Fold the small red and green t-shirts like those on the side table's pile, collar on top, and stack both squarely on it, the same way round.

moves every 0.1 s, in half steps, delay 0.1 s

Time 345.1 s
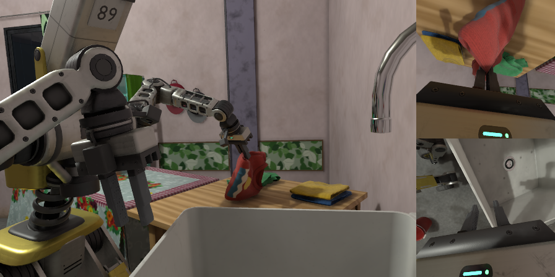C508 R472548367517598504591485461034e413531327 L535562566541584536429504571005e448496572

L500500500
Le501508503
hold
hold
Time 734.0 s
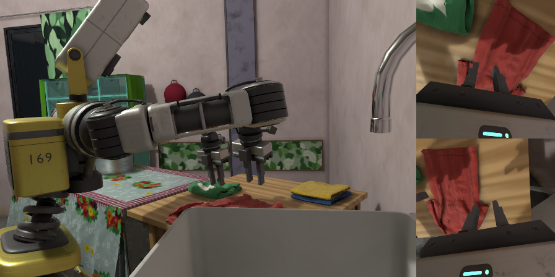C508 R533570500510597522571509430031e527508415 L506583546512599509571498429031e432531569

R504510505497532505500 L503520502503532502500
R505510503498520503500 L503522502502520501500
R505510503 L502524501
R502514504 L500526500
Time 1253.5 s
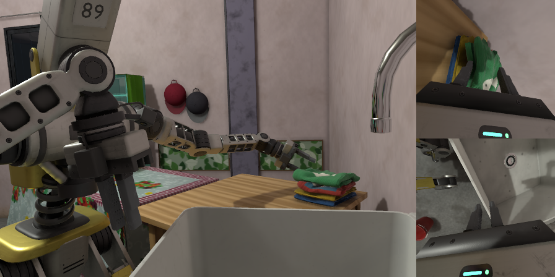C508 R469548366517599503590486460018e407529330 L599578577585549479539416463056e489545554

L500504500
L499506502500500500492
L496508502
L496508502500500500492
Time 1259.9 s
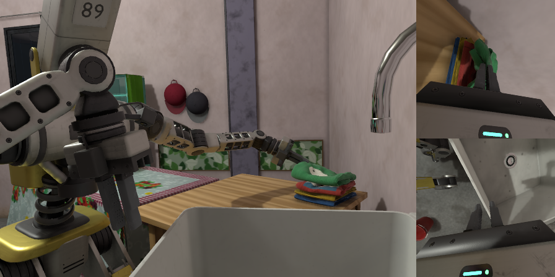C508 R469548365517599503590486460018e407529330 L596575580586546478537414465004e487544555

L497516501502500501500
L498518503
L498518503
L498518503
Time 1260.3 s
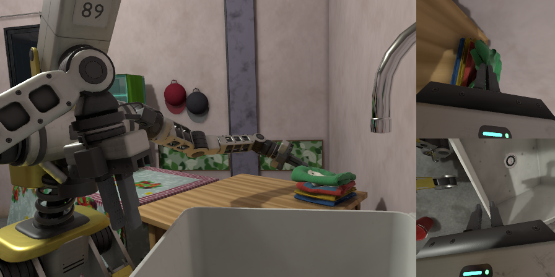C508 R469548366517599503590486460018e407529330 L596579580586547478538415464004e488546554

L497518501e505522487
L497518501e509528480
L500512500e506520482
hold
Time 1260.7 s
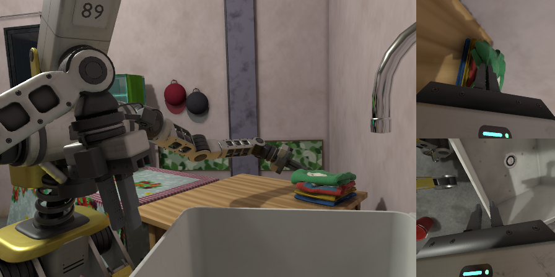C508 R469548366517599503590486460018e407529330 L595582580586547478538415464004e489550552

hold
hold
hold
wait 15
L501494498500500500510
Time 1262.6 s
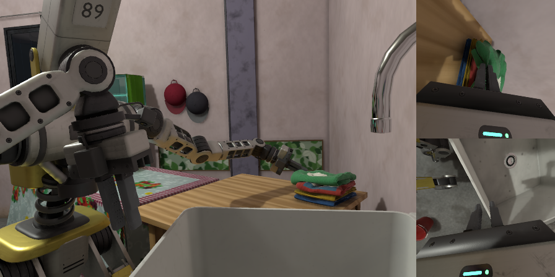C508 R469548366517599503590486460018e407529330 L595583580586547478538415464004e489551551

L505488496500500500522
L505486496
L504488498500500500514
L503490499
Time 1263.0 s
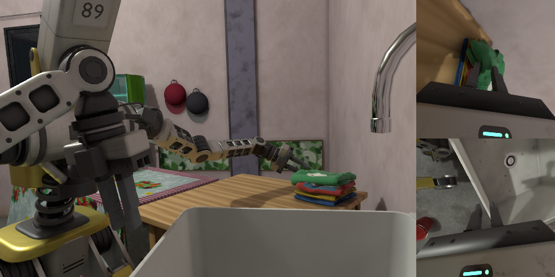C508 R469548366517599503590486460018e407529330 L596581580586547478538415464026e489550552

L500492500
L496494502
L493496505
L489498507
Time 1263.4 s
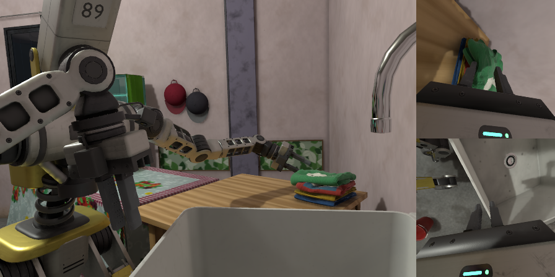C508 R469548366517599503590486460018e407529330 L596579580586547478538415464040e489550552

L483498509500500500503
L479500513
L476500514
L477498512
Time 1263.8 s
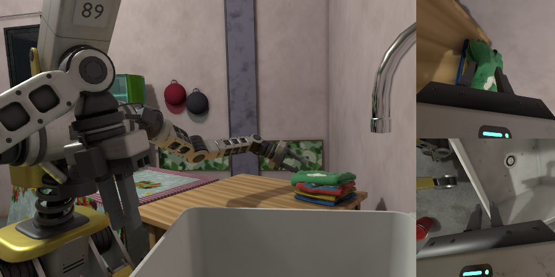C508 R469548366517599503590486460018e407529330 L592579582586547478538415464043e486550553

L477496512502500501505
L477492512506500506500
L475490511510498510505
L473484510512498511500
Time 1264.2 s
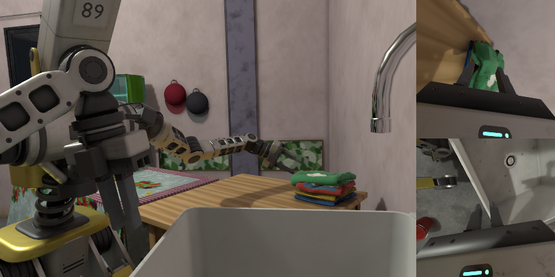C508 R469548366517599503590486460018e407529330 L587578585585549479539416463048e481551556

L471478511513498510504
L471474511513498510500
L472472509512498511505
L474470506512498511500
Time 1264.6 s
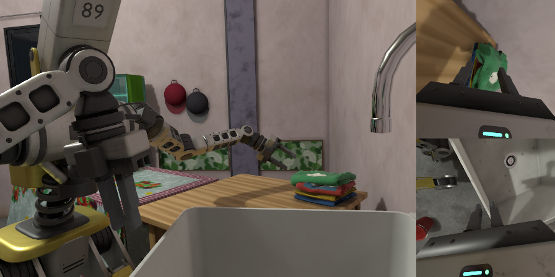C508 R469548366517599503590486460018e407529330 L581573587581557486546423456057e474548559

L476468502514498512504
L479468500514498512500
L483470497513498510507
L488472493513498510500
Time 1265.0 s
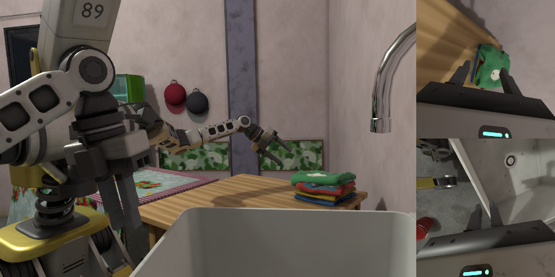C508 R469548366517599503590486460018e407529330 L576567588575565493554433449066e469543563

L490474490513498510508
L493474489514498508500
L493474489514498508507
L496474486511498509500
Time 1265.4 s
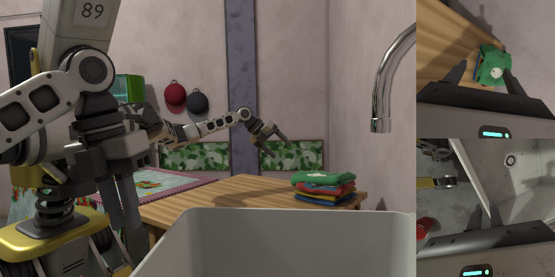C508 R469548366517599503590486460018e407529330 L573561586571571502559442444081e468540564

L497474485511498509507
L498474483513498510500
L500474484514498508508
L502474480514498508500
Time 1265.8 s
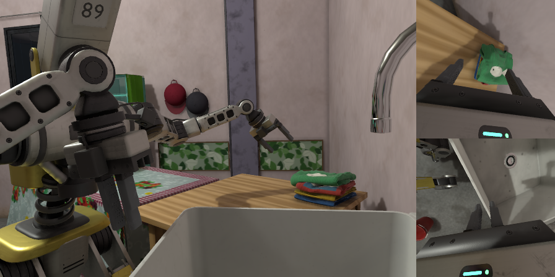C508 R469548366517599503590486460018e407529330 L572555583566575510563452440095e468536565

L504472477513498510507
L508472474513498510500
L510474475512498507500
L505486484507498504500
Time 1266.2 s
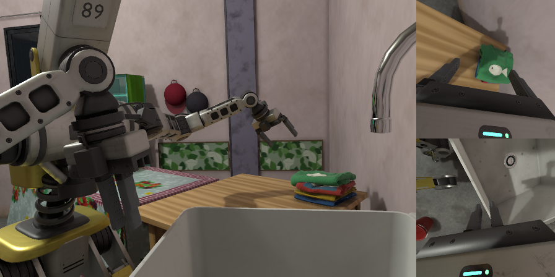C508 R469548366517599503590486460018e407529330 L573549578561577518567462436110e472531565

L501496494
hold
hold
L517516503502502504486
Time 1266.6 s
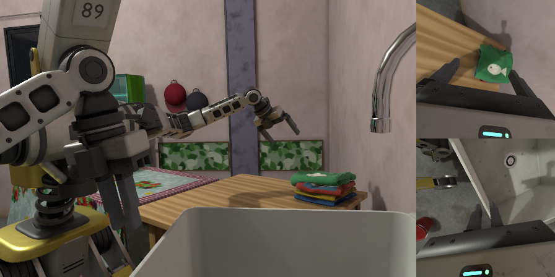C508 R469548366517599503590486460018e407529330 L574547576559578521569465436110e474530565

L535532504505502507472
L542538503507500508500
L539536504505500507485
L536534505505500507500
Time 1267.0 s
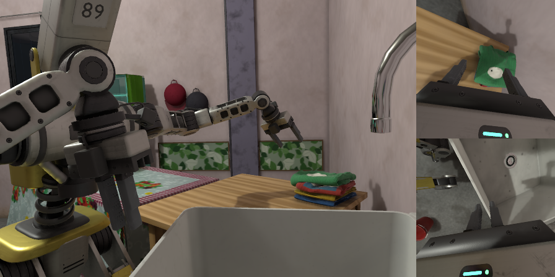C508 R469548366517599503590486460018e407529330 L581553577555580524570471434069e479527563

L535534504505500507486
L533534503505500507500
L531532502505500507486
L529530503507500508500
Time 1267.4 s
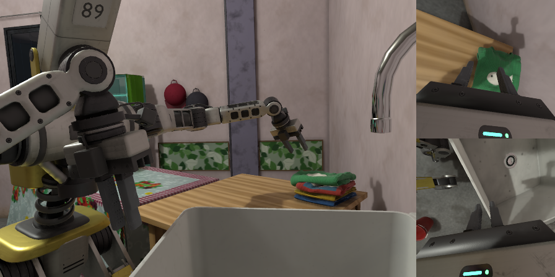C508 R469548366517599503590486460018e407529330 L589562577550582527571479433039e490522559

L524530502507500508486
L520530502505502507500
L517530503505502507486
L512528503504500509500
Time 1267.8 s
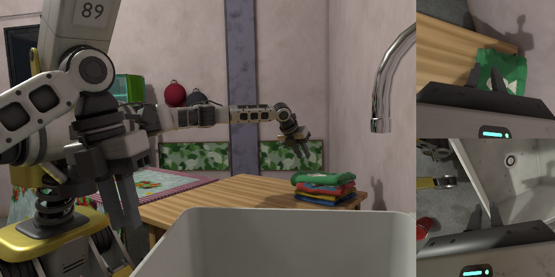C508 R469548366517599503590486460018e407529330 L594568578546584530572485432012e496520555

L509528501505500507500
L504528500
L502528501
L500530500
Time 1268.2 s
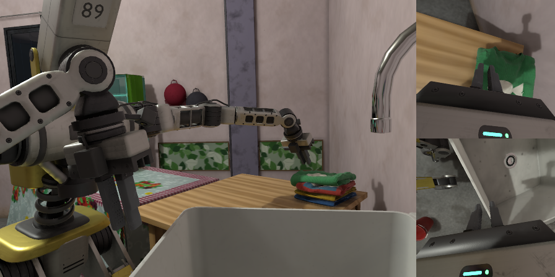C508 R469548366517599503590486460018e407529330 L595574578542585532572490432011e501519551

L500532500499500502500
L502530501
L502528501500500500500
L501528498
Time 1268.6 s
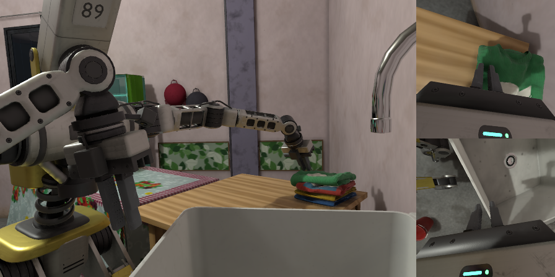C508 R469548366517599503590486460018e407529330 L596580578541585532572490432011e503520550

L500526500
L499522502
L500518500
L501512498
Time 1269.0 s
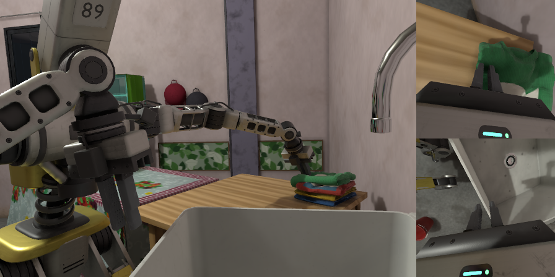C508 R469548366517599503590486460018e407529330 L595586578542585532572490432011e504521549

L500508500
L500504500
hold
hold
hold
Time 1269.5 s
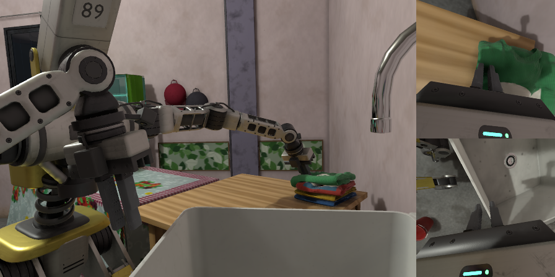C508 R469548366517599503590486460018e407529330 L596587578542585532572490432011e504521548

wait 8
L499488502
L496474502
L496468502
L496468502
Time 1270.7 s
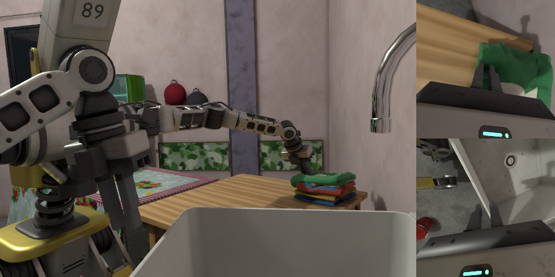C508 R469548366517599503590486460018e407529330 L595583579542585532572490432011e503520549

L497468501
L497468498
L497468498
L496468500
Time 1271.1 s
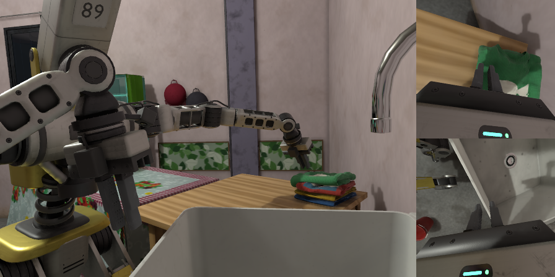C508 R469548365517599503590486460018e407529330 L594576579542585532572490432011e501520551

L497466498
L497466498500500500516
L499468495
L497468494501500498533
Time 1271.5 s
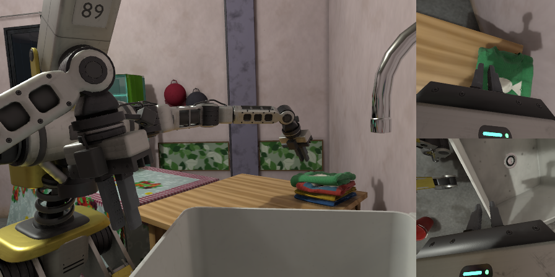C508 R469548366517599503590486460018e407529330 L594568578542585532572490432027e499519553

L496466491
L494466490501498498516
L494466487502498497500
L493466484502500497517
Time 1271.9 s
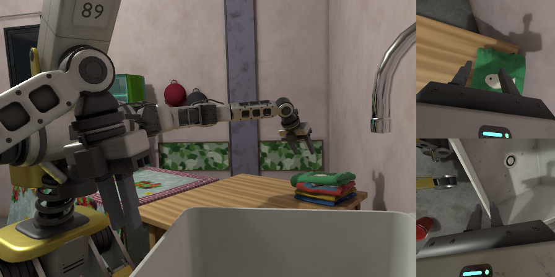C508 R469548365517599503590486460018e407529330 L593562576543584533573490432060e497519554

L495466481
L493468480501500498516
L491466479
L491464479501500498517
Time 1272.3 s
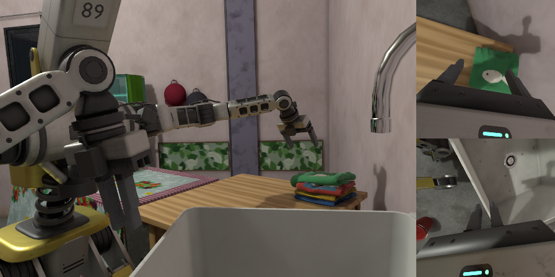C508 R469548366517599503590486460018e407529330 L591554572544583534572489432093e495519555

L493466475501500498500
L493468475
L495480485
hold
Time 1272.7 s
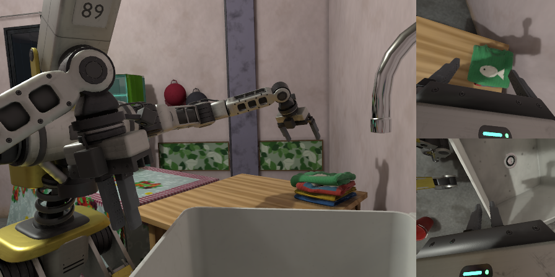C508 R469548366517599503590486460018e407529330 L589547567545582534572488432110e495519556

hold
hold
L492508514494500494500
L482518527487500490496
L477522535485500489500
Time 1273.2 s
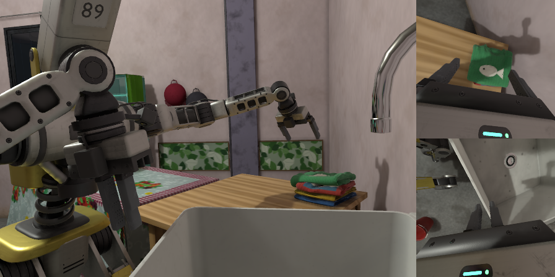C508 R469548365517599503590486460018e407529330 L589547568547582533572486432110e493520557

L481520533485502489500
L483522529486502488500
L484522528486502488497
L486522524485500489500
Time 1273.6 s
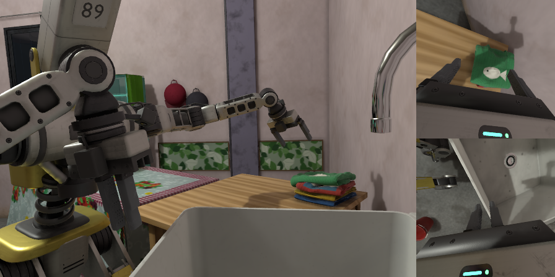C508 R469548365517599503590486460018e407529330 L584552575554581523570473434106e484523562

L489524524485500489500
L491526520485502489500
L493524517485502489496
L497524512485500489500
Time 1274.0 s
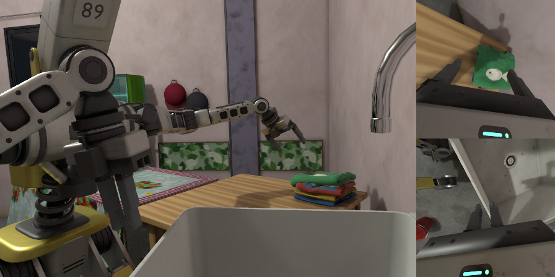C508 R469548366517599503590486460018e407529330 L582557580560578514566460437103e478526564

L499526509487500490500
L500528507487502490500e488522500
L504526505488502489497
L505528503488502489500
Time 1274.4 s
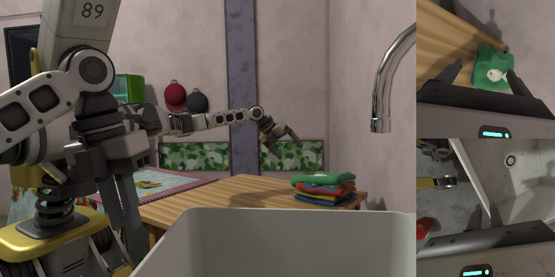C508 R469548365517599503590486460018e407529330 L581563582566575506562449441099e475530565

L505530503487502490500
L505530503487502490500
L506530501488500489497
L506530501488500489500
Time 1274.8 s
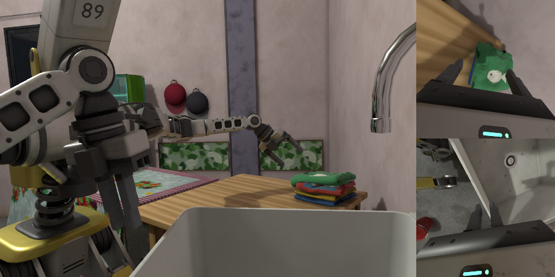C508 R469548366517599503590486460018e407529330 L583569583572569498557439446096e474533564

L507532500488502489500
L509532496488502489500
L512534495487502490497
L513534494487502490500
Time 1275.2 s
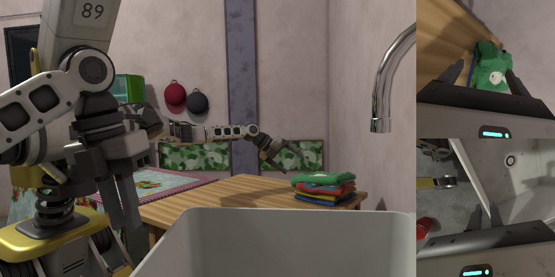C508 R469548366517599503590486460018e407529330 L585576583578562491551429451093e474539563

L515534490488502489500
L516536488488502489500
L517534487489502491500
L512522491
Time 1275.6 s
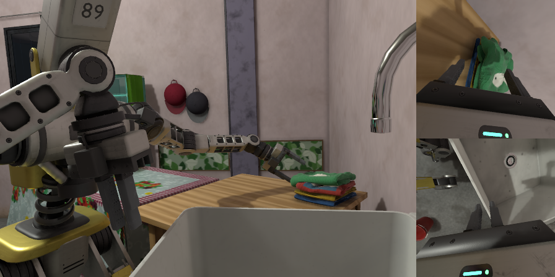C508 R469548366517599503590486460018e407529330 L588584581583554484544421458090e477546559

L504508498498500499497
L500498500500500500497
hold
L500500500500500500500
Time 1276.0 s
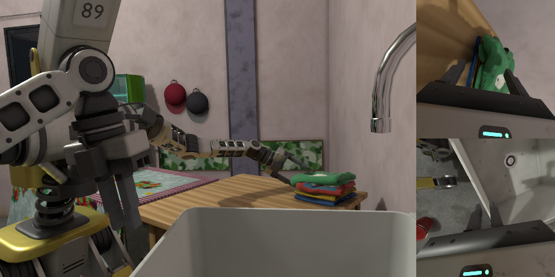C508 R469548366517599503590486460018e407529330 L589587580583552483542419460087e479548558

hold
hold
L505502491
L511504481
L513504477
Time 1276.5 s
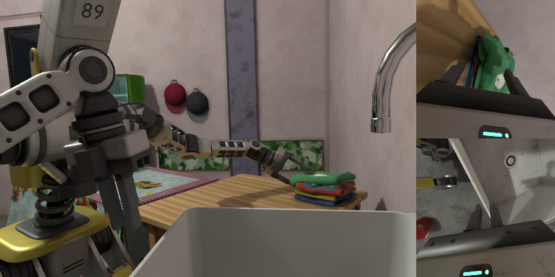C508 R469548366517599503590486460018e407529330 L590587578583552483542419460087e479548558

L511502481
L512502484
L511500485
L509500489
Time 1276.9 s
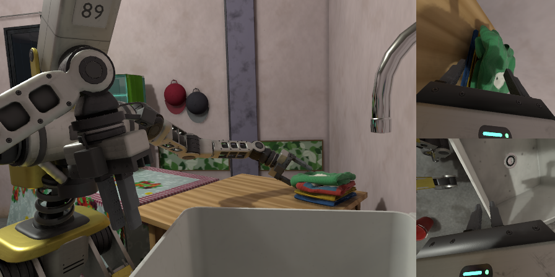C508 R469548366517599503590486460018e407529330 L593588574583552483543419460087e480548557

L505500491
L503496495
L502494497
L503490499
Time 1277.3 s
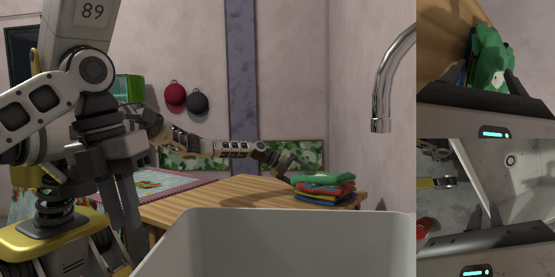C508 R469548366517599503590486460018e407529330 L594587573583552483543419460087e481548557

L503486499
L502484497
L502486497
L503486499
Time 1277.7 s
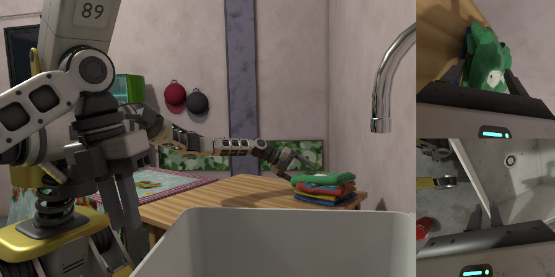C508 R469548366517599503590486460018e407529330 L594584572583552483542419460087e481546558

L503486499
L504486498
L503486495
L503484495
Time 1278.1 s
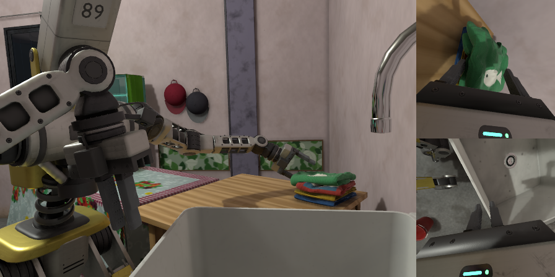C508 R469548366517599503590486460018e407529330 L595581572583552483543419460087e481545558

L505484496
L506484497
L505486496
L502492497
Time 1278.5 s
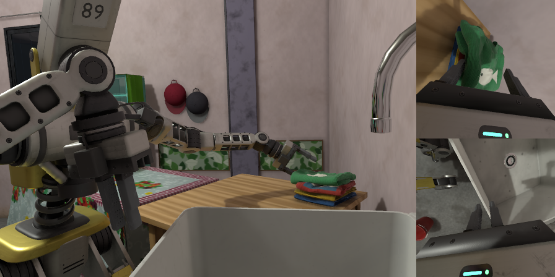C508 R469548366517599503590486460018e407529330 L596578571583552483542419460087e481543559

hold
hold
hold
L497508505500500500492
L491518511
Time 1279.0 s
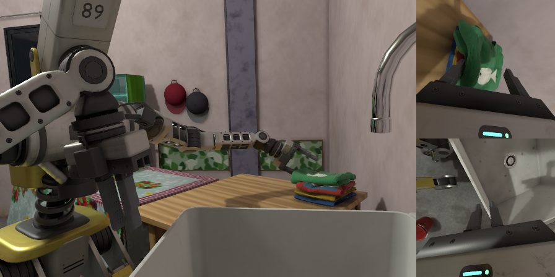C508 R469548366517599503590486460018e407529330 L596577570583552483542419460085e481542559

L491516511500500500492
L494510506
L496504502500500500492
hold
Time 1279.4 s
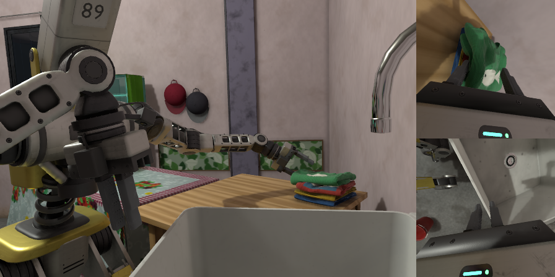C508 R469548366517599503590486460018e407529330 L594580572583552483542419460063e481544559

L500500500500500500492
L500500500
L499500502500500500492
L499502502
